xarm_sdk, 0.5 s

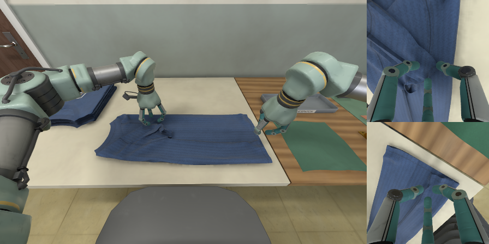R 453 -292 900, 18 0 -98, -98 0 -18, 22, tips 0 -19 147, 16 10 146, -16 9 147. L 562 136 848, 0 0 -100, 91 42 0, 41, tips 0 28 146, 24 -14 147, -24 -14 147. Base. Head 0 45. Camera 107 -1 1285, 71 0 -71, 0 -100 0
right.set_servo_cartesian([452.7, -292.0, 900.3, -169.8, 0.0, -90.1])
right.set_gripper_position(129)
right.move_thumb(0.0, -19.1, 146.5)
right.move_index(16.3, 9.6, 146.4)
right.move_middle(-15.9, 9.1, 146.6)
left.set_servo_cartesian([561.7, 135.8, 847.6, 179.8, -0.2, 114.6])
left.set_gripper_position(242)
left.move_thumb(0.0, 28.3, 146.4)
left.move_index(24.3, -14.2, 146.6)
left.move_middle(-24.5, -14.1, 146.5)
base.move(0.0, 0.0, 0.0)
head.move(0.0, 44.9)

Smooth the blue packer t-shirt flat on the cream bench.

right.set_servo_cartesian([452.6, -291.8, 900.3, -169.8, 0.0, -90.1])
right.set_gripper_position(127)
right.move_thumb(0.0, -18.7, 146.6)
right.move_index(16.2, 9.6, 146.5)
right.move_middle(-16.1, 9.3, 146.7)
left.set_servo_cartesian([561.0, 136.2, 822.1, 179.9, -0.3, 114.6])
left.set_gripper_position(245)
left.move_thumb(0.0, 29.2, 146.7)
left.move_index(25.3, -14.7, 146.6)
left.move_middle(-24.4, -14.0, 146.6)
head.move(-0.2, 44.9)
